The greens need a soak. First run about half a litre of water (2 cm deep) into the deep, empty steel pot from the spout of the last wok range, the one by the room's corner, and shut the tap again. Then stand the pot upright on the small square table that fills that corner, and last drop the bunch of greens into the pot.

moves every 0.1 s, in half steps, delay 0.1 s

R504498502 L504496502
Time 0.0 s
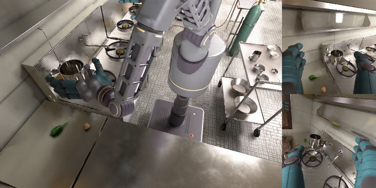C551 R469645597411515457455470584202t500381732i537616735m500616735r463616735e584528620 L417638395428512568569502573202t500620732i537383734m500383734r463383734e526534377

R503500500 L504498502
R503506500e497512502 L504506502e497512500
R503518500e497524502 L503518500e497524500
R504530502e498536501 L503530500e497536500
R504538502e497544502 L503536500e497544500
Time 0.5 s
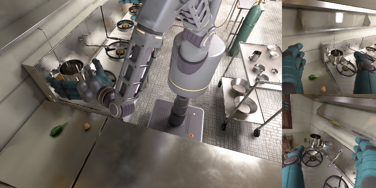C551 R469647597411515457455470584202t500381732i537616735m500616735r463616735e583530620 L417640395428513568569502573202t500620732i537383734m500383734r463383734e526536377

R504546502e494552505 L504544502e496550498
R503554500e490558510 L504552502e494556495
R503550500e492554509 L504548502e494552495
R503544500e494548505 L503542500e496548498
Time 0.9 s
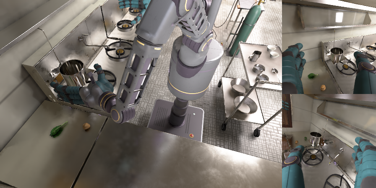C551 R469657597411515457455470584202t500381732i537616735m500616735r463616735e583539621 L417650395428513568569502572202t500620732i537383734m500383734r463383734e525546377

R504538502e497544500 L503538500e497544500
R504538502e499544498 L504538502e498544501
R504540502e498546501 L504538502e498546501
R503538500e498546501 L503538500e498544501
